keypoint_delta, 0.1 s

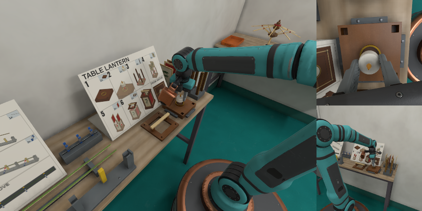R 143 517 666, 8 99 14, 87 1 -50, 36. Base. Camera 1372, 4 66 75, 100 -6 0

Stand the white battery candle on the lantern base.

R503510503509500495493500504
